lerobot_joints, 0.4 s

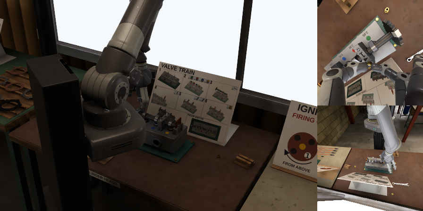R joints -29 46 29 110 -50 47 -8, 364 377 160, -2 -11 -99, 20 97 -11, 6, tips 0 -18 158, 30 119 162, 0 12 160, -30 114 166. Torso joints 931. Base. Camera -316 -1042 1078, 41 76 -51, 88 -47 0
{"j1.pos": -29.0, "j2.pos": 45.7, "j3.pos": 29.0, "j4.pos": 109.6, "j5.pos": -49.7, "j6.pos": 47.2, "j7.pos": -8.1, "grip.pos": 4, "thumb_x.pos": 0.0, "thumb_y.pos": -17.6, "thumb_z.pos": 157.7, "index_x.pos": 30.3, "index_y.pos": 118.8, "index_z.pos": 162.1, "middle_x.pos": 0.0, "middle_y.pos": 11.7, "middle_z.pos": 159.7, "ring_x.pos": -30.3, "ring_y.pos": 114.2, "ring_z.pos": 165.8, "t1.pos": 931.1, "forward.pos": 0.0, "left.pos": 0.0, "turn_left.pos": 0.0}

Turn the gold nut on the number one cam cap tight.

{"j1.pos": -31.1, "j2.pos": 44.2, "j3.pos": 22.7, "j4.pos": 109.5, "j5.pos": -34.3, "j6.pos": 42.6, "j7.pos": 28.1, "grip.pos": 0, "thumb_x.pos": 0.0, "thumb_y.pos": -11.4, "thumb_z.pos": 155.2, "index_x.pos": 30.3, "index_y.pos": 107.5, "index_z.pos": 170.0, "middle_x.pos": 0.0, "middle_y.pos": 4.7, "middle_z.pos": 156.2, "ring_x.pos": -30.3, "ring_y.pos": 109.1, "ring_z.pos": 169.2, "t1.pos": 931.0, "forward.pos": 0.0, "left.pos": 0.0, "turn_left.pos": 0.0}
